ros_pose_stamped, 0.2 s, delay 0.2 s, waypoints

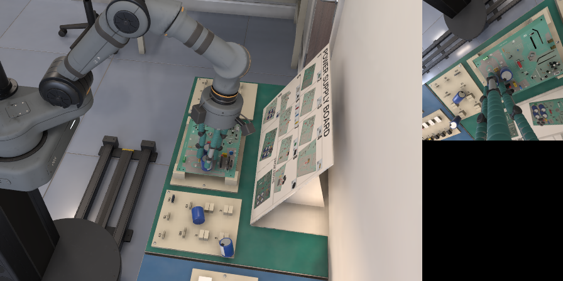R 528 76 868, -17 -11 -98, -19 98 -8, 29. Base. Camera 656 -700 1775, -10 67 -73, 99 15 0
pose: {position: {x: 0.5282, y: 0.0764, z: 0.8678}, orientation: {x: 0.090, y: -0.991, z: 0.050, w: 0.090}}
gripper: {position: 0.0295}
base: {forward: 0.0000, left: 0.0000, turn_left: 0.000}

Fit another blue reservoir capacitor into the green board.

pose: {position: {x: 0.5282, y: 0.0764, z: 0.8683}, orientation: {x: 0.093, y: -0.991, z: 0.046, w: 0.085}}
gripper: {position: 0.0347}
base: {forward: 0.0000, left: 0.0001, turn_left: 0.000}
